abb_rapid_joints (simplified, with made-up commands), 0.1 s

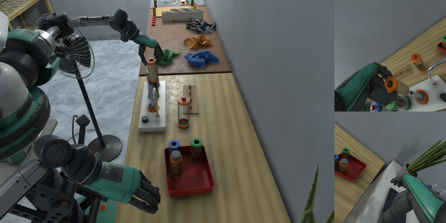R joints 73 80 -55 134 -112 80 -127, 422 -251 304, 0 0 -100, 100 0 0, 96, tips 15 -12 123, 21 106 124, 4 106 125, -13 107 122, -28 104 102. L joints 113 96 -99 124 69 -70 38, 437 394 294, 2 5 -100, -99 -13 -3, 35, tips 16 -22 124, 22 -74 126, 4 -72 125, -12 -66 122, -28 -67 109. Torso joints 312. Base. Camera 532 -521 806, -3 75 -66, 100 0 -4
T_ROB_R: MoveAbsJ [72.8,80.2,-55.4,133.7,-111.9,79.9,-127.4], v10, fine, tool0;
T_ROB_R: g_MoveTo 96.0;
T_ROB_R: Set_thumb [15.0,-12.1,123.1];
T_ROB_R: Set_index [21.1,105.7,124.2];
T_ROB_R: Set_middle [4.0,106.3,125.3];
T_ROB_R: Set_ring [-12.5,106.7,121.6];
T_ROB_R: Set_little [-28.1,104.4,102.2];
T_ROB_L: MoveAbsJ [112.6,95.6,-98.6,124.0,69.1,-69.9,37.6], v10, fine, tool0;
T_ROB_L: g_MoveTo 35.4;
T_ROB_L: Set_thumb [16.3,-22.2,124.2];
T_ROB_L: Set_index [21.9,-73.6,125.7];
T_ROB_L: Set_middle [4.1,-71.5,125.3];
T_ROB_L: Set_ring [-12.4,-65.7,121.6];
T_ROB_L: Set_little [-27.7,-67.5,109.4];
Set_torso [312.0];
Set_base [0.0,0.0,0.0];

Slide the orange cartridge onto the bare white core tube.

T_ROB_R: Set_thumb [14.9,-12.0,123.1];
T_ROB_L: MoveAbsJ [110.9,98.1,-98.8,133.6,59.3,-70.8,44.5], v400, fine, tool0;
T_ROB_L: g_MoveTo 20.8;
T_ROB_L: Set_thumb [18.3,-46.3,117.6];
T_ROB_L: Set_index [21.0,-56.7,121.6];
T_ROB_L: Set_middle [3.9,-63.2,122.3];
T_ROB_L: Set_ring [-12.5,-65.4,121.6];
T_ROB_L: Set_little [-27.7,-67.4,109.4];
